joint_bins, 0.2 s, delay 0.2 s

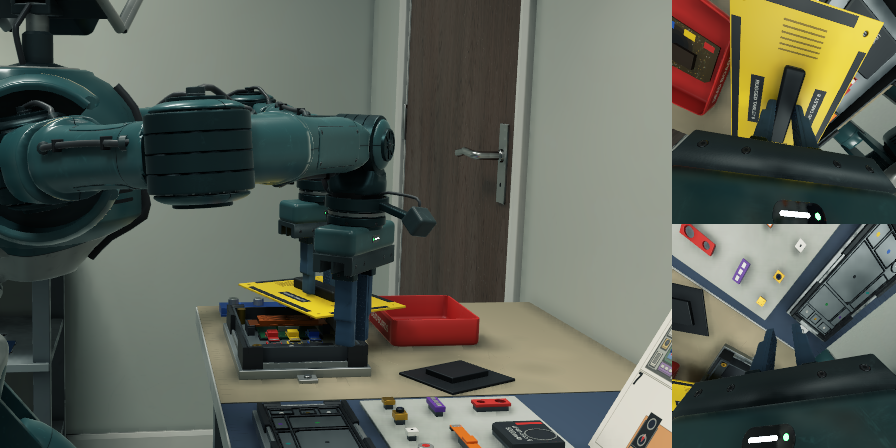R joints 103 63 -100 120 -84 89 -86, 387 -260 96, 0 -1 -100, -61 -79 1, 23. L joints 95 27 -94 108 93 -88 12, 406 64 83, 1 1 -100, -93 -37 -1, 23. Torso joints 282. Base. Camera 160 -1318 371, 19 97 -14, 98 -19 3

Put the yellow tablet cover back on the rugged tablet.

128 128 128 128 128 128 128 54 126 116 129 130 126 128 117 20 128 128 128 128
